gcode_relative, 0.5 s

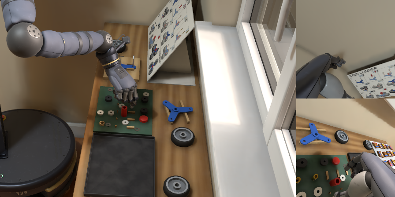R 397 -445 837, 0 0 -100, 58 -82 0, 39, tips 15 7 125, 15 79 126, 6 44 74, -10 41 66, -22 39 59. L 611 -23 1314, 0 0 -100, -100 0 0, 96, tips 15 12 123, 21 -106 124, 4 -106 125, -13 -107 122, -28 -104 102. Camera 111 -1605 1815, 24 74 -63, 97 -24 8

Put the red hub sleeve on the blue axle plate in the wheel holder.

T1 G91 G1 X0.1 Y0.3 Z-1.9 A0.0 B0.0 C0.0 S14.7
T1 M100 (thumb) -0.1 13.6 -1.9
T1 M100 (index) 1.2 -16.0 -2.9
T1 M100 (middle) 0.0 -0.1 -1.1
T1 M100 (ring) 0.0 -0.1 -1.0
